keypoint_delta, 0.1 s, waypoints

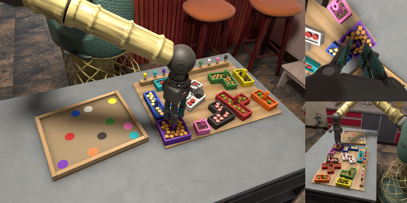R 86 647 619, -1 100 1, -62 1 -79, 32. Base. Camera 748, 1 69 73, 100 -2 0

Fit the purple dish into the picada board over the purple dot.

R504505496501501499501501499 B500500501
